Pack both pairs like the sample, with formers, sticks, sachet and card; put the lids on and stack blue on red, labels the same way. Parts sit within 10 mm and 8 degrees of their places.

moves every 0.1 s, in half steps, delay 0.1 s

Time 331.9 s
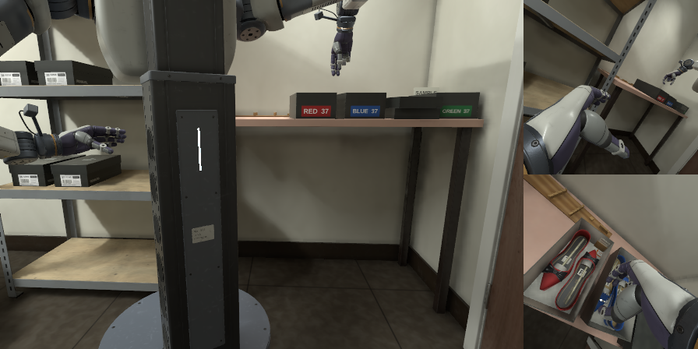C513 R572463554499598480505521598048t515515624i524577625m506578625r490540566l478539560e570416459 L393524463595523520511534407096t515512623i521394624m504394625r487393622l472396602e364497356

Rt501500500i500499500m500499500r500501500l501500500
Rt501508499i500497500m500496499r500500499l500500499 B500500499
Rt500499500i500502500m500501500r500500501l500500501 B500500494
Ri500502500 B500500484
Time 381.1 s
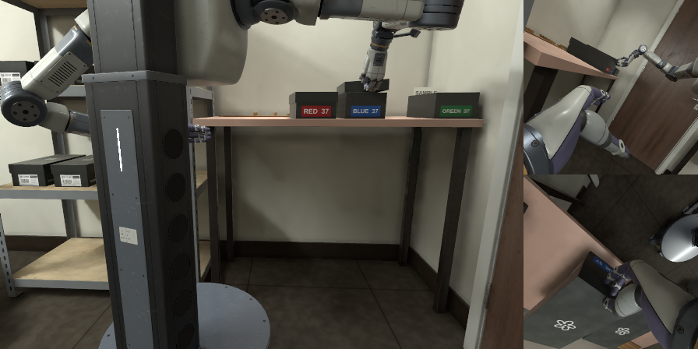C513 R596477532494541591496591458016t513531623i526572627m505554620r490543556l478542550e592448420 L442524492575523438434534433096t515512623i521394624m504394625r487393622l472396602e341498449

R489494487502500501500
R488496486t509538480i493462483
R487500484502500501500t510541479i492459482m501498502
R487498484
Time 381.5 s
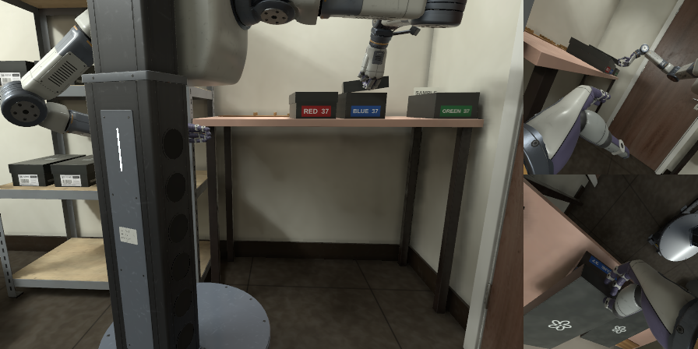C513 R594476530493541591495591459016t512533623i526572627m505555621r490543556l478542550e592447418 L442524492575523438434534433096t515512623i521394624m504394625r487393622l472396602e341498449

R493498490502500501500t508541478i494466488m500487493
hold
R500502500
Rt507541477i487466487m499500501
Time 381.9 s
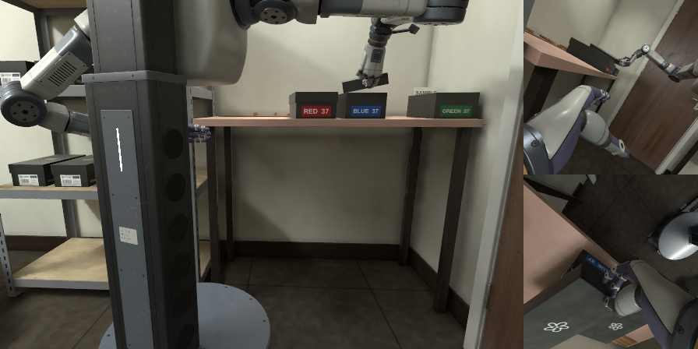C513 R592474528493539592494592460009t514534623i533571627m506545617r490543556l478542550e592447415 L442524492575523438434534433096t515512623i521394624m504394625r487393622l472396602e341498449

Rt507540478i486467487m499499500
R506510499498498499500
R503506500498496503500
R502502501497496505500
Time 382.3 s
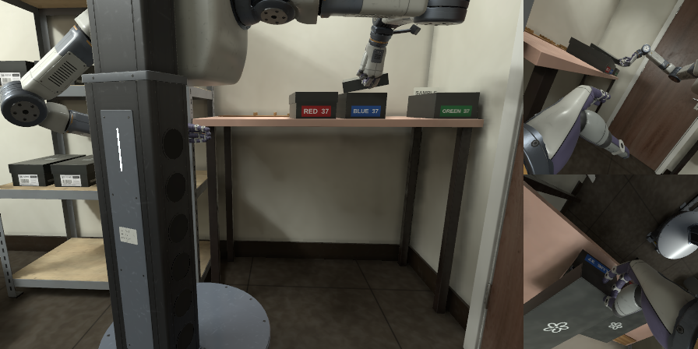C513 R592475528492539592493592461008t514535623i532571627m505545617r490543556l478542550e592447415 L442524492575523438434534433096t515512623i521394624m504394625r487393622l472396602e341498449

R502500501495494507500
R502500501495494507500t508538479i487465486
R500500500497494508500
R497500500497494510500
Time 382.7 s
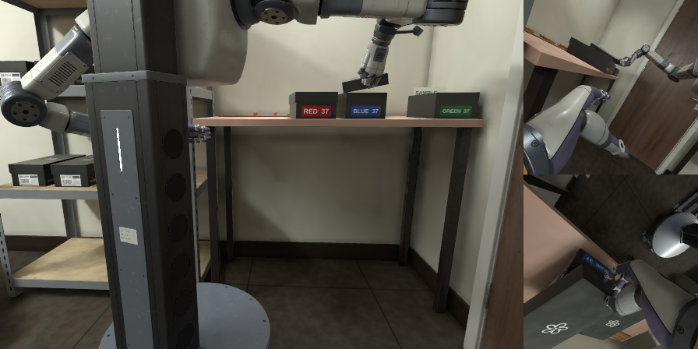C513 R592474528486540590489590458008t513536623i531572627m505545617r490543556l478542550e592447416 L442524492575523438434534433096t515512623i521394624m504394625r487393622l472396602e341498449

R499498502497494510500t508538479i489466488
R499500502497492510500
R500500500497492510500
R500502500497494510500t505529482i502475490m500494498
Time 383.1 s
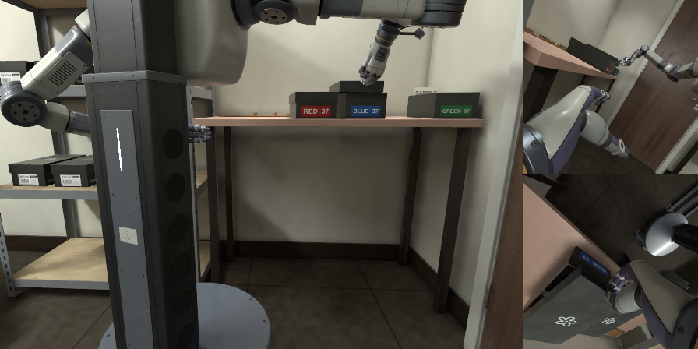C513 R592474528479541589485588456000t517551617i517558624m505546617r490543556l478542550e592447418 L442524492575523438434534433096t515512623i521394624m504394625r487393622l472396602e341498449

R502502501497494510500t503522486i503478491
R499502502497496510500t498488507i506500501m501508508r500497510l501497509
Rt497489507i502497500m501508508
R500500500i501496500m501506506
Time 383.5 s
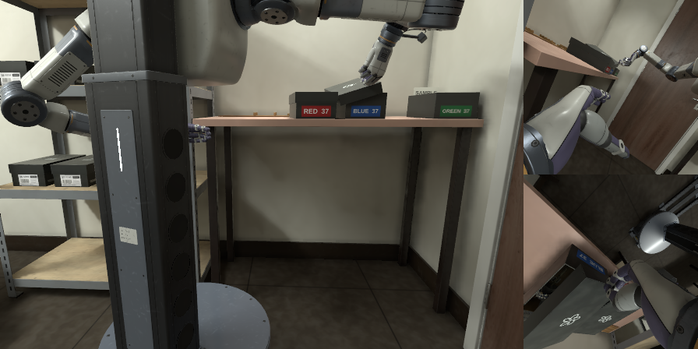C513 R591475528473541587480586453000t518550620i523559626m506546621r490540561l479539555e592448420 L442524492575523438434534433096t515512623i521394624m504394625r487393622l472396602e341498449

Rt497496503i500494500
Ri500495500
Rt498499500i500497499m500500501
R499500492t498498500i499499499m500502501l500501500
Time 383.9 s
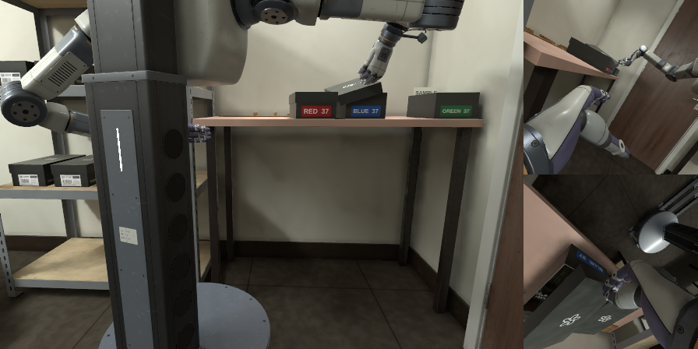C513 R591475528473541587480586453000t517545624i524555626m506549624r490540566l479538559e592448420 L442524492575523438434534433096t515512623i521394624m504394625r487393622l472396602e341498449

R497500473502502497500t498489501i501508500m501511502
R495504465507506490500t498478501i501514500m501523501
R494512474511510481500t498475500i500518499m500524500
R494518488516512474500i499515499m499517499
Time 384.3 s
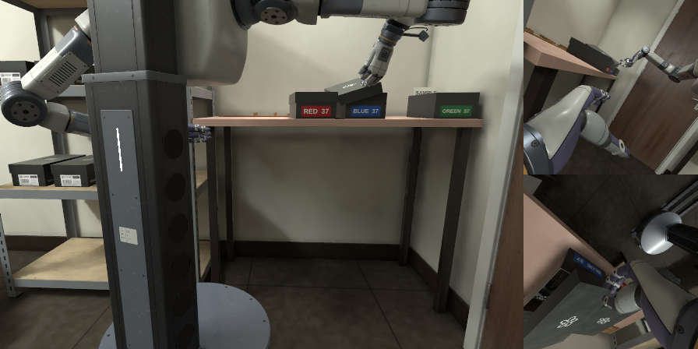C513 R591475524477539589482588457019t515530625i525564626m507564626r490540566l479539559e592447415 L442524492575523438434534433096t515512623i521394624m504394625r487393622l472396602e341498449

R492522497516512470500t500491500i499509500
R492522497516512470500
R492522497516512470500
R493524495518512468500
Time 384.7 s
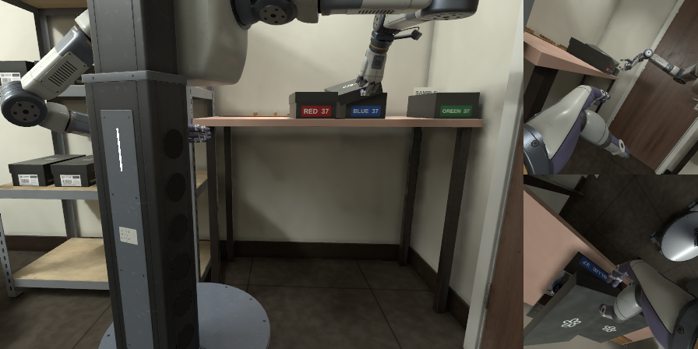C513 R590479523492532594498595468044t515517625i524576626m506576625r490540566l479539559e591446406 L442524492575523438434534433096t515512623i521394624m504394625r487393622l472396602e341498449

R494522498516510467500
R494524498515510469500
R494522498515510469500
R493522503512508472500
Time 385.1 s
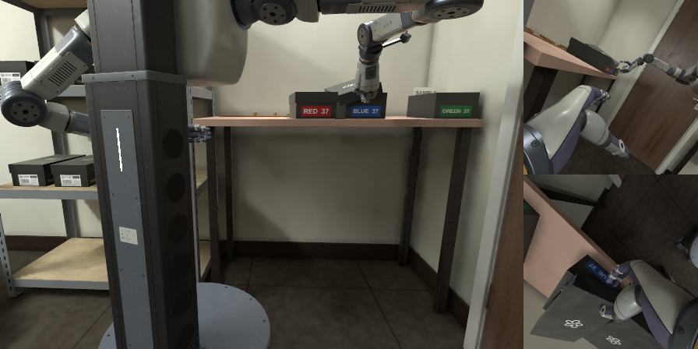C513 R589483523505521598517596478044t515517625i524576626m506576625r490540566l479539559e590445402 L442524492575523438434534433096t515512623i521394624m504394625r487393622l472396602e341498449

R497518515509504480500
R499514522504502488500
hold
hold
